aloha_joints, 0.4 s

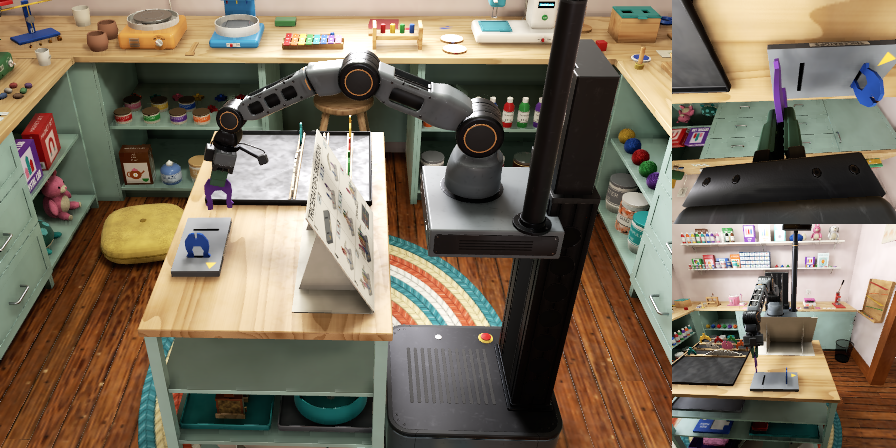R joints 4 60 57 7 46 -19, 711 -25 931, 29 6 -95, -19 98 0, 5. Torso joints 536. Base. Camera 338 1575 1879, 3 -83 -56, -100 -3 -1
[0.077, 1.052, 0.996, 0.119, 0.811, -0.337, 0.06, 0.536, 0.000, 0.000, 0.000]

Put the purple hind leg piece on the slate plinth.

[0.012, 1.257, 0.685, 0.034, 0.905, -0.073, 0.03, 0.536, 0.000, 0.000, 0.000]
